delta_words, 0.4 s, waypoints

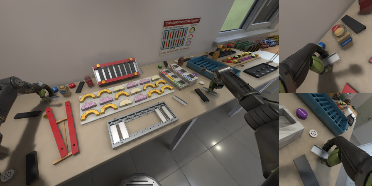R 515 495 543, 0 100 -2, 73 1 68, 30, tips 15 23 125, 24 67 125, 7 68 125, -10 40 66, -21 39 59. L -604 496 467, 0 100 -1, 19 -1 -98, 29, tips 15 -22 124, 24 -66 125, 6 -67 125, -10 -40 66, -21 -39 59. Base. Head 0 44. Camera 514, 0 70 72, 100 0 0

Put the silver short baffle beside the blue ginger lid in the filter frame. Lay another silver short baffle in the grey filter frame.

R left 6 up 18 near 2 ccw 2 close 18t502517496i499494499m499493497r500500496l501501496 L right 6 up 20 near 2 cw 1 close 17t502484497i499506498m500506498r500500495l501500497 B500500500
